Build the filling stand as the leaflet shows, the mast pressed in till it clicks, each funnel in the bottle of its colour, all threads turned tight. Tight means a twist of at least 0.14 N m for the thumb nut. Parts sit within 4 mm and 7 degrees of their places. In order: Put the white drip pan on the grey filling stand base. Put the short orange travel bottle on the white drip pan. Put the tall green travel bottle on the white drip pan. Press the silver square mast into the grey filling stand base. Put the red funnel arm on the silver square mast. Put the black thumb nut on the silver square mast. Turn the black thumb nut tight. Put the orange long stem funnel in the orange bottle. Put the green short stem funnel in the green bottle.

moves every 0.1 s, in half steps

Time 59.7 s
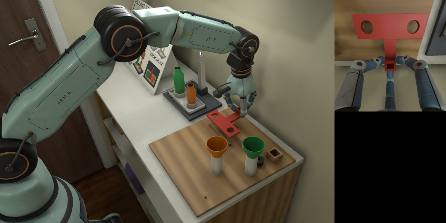C540 R542662431506600503505497600025t500479646i519511646m484509645e464571395

R457422572499498503500t500511495i487491492m510495495
R451424584499498503500t500512494i485490491m512494494
R448426587499498504500
R446424590497498505500i486489492
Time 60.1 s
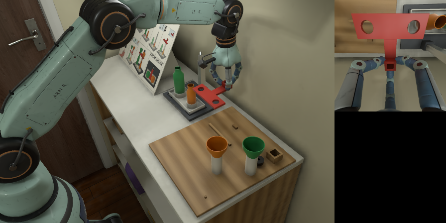C540 R531645448504600502503498600024t500479646i518511646m484509645e456566401

R448426587
R448430589499498504500
R448430589499498504500
R455446577499498504500
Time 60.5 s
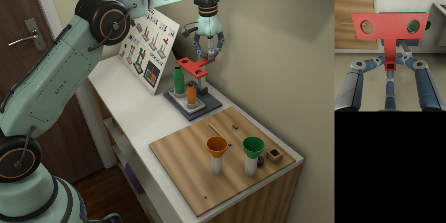C540 R519629468502600501502499600024t500479646i518511646m484509645e452569411

R465468557
R480488536499500503500
R490498516
hold
